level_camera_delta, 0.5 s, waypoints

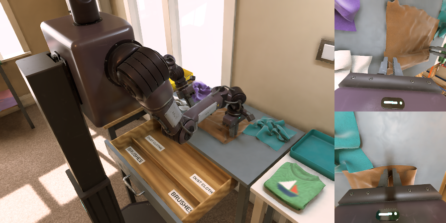R 236 791 859, 1 100 0, -79 0 -62, 12. L 64 780 1069, 37 84 -39, 49 -53 -69, 14. Base. Camera 1613, -6 59 80, 100 10 0

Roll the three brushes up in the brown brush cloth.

R512498488501500501500 L491496512500499501500 B500500500
